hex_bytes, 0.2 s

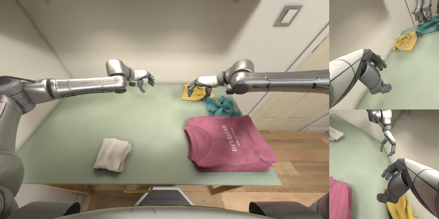R 173 427 463, -15 99 8, -86 -17 48, 53, tips 13 16 134, 25 85 136, 7 86 135, -12 87 132. L -105 448 572, 15 98 16, -66 22 -72, 53, tips 13 -16 134, 25 -86 135, 6 -86 135, -11 -86 132. Base. Head 0 49. Camera 1328, 0 75 66, 100 0 0

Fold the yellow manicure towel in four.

64072C7F57E87F78737CD80080080080080080080080080080080080093C6F18727BA81A8237D2800800800800800800800800800800800800800800800800800
